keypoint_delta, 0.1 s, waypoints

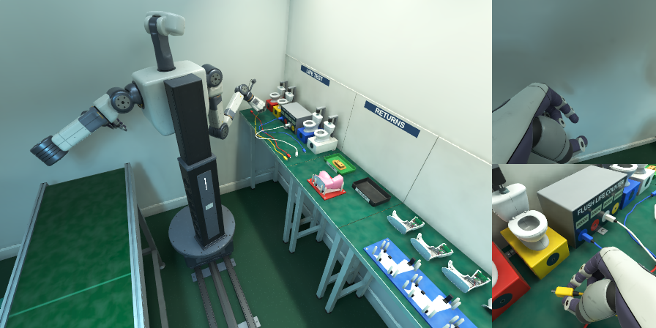R 104 830 1633, 29 79 55, 76 16 -63, 1, tips 15 35 124, 17 56 126, 7 45 63, -10 42 56, -22 42 51. L -731 769 1312, 51 82 26, 45 0 -89, 12, tips 15 -28 124, 15 -65 125, 6 -44 74, -10 -40 66, -22 -39 59. Base. Camera 894, -1 63 78, 100 2 0

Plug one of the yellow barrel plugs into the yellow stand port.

R504508496536500478521501477t503515496i502485494m500500501r500500500l500500500 L500501499502499498498498506t500500500i499499500m500500500r500500500l501500500 B500500500
